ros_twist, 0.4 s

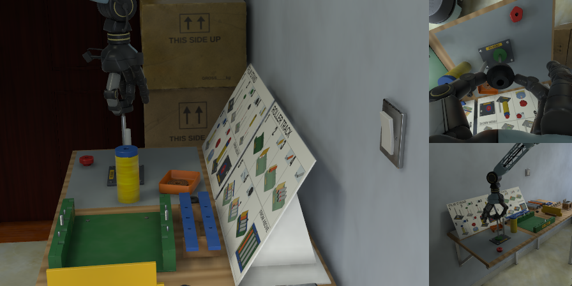R 409 756 198, 1 0 -100, -5 100 0, 54, tips 0 -40 165, 30 101 173, 0 37 167, -30 101 174. Camera 1218 -962 723, -29 90 -32, 95 30 -1

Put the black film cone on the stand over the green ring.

twist: {linear: {x: 0.000, y: -0.001, z: -0.073}, angular: {x: 0.00, y: 0.00, z: 0.00}}
gripper: {position: 0.039}
thumb: {thumb_x: 0.000, thumb_y: 0.000, thumb_z: 0.000}
index: {index_x: 0.000, index_y: 0.000, index_z: 0.000}
middle: {middle_x: 0.000, middle_y: 0.000, middle_z: 0.000}
ring: {ring_x: 0.000, ring_y: 0.003, ring_z: -0.003}
